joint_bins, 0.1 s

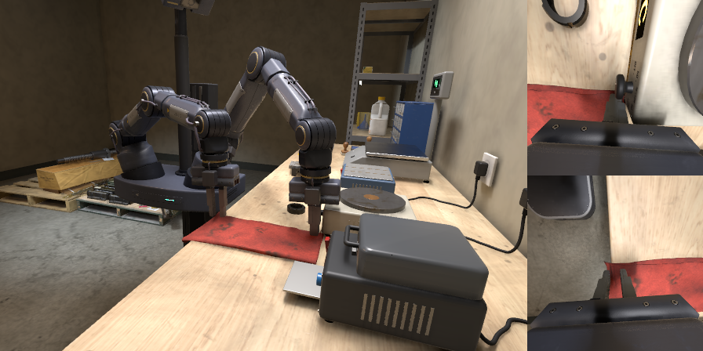R joints -63 84 -12 30 2 78 56, 385 352 22, 4 7 -100, -5 100 7, 18. L joints 41 28 -6 77 -16 58 -40, 384 601 15, 0 7 -100, 0 100 7, 0. Torso joints 496. Camera 1036 672 321, -92 -28 -27, -30 95 3

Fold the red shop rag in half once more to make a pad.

128 128 128 128 128 128 128 55 128 128 128 128 128 128 128 0 128
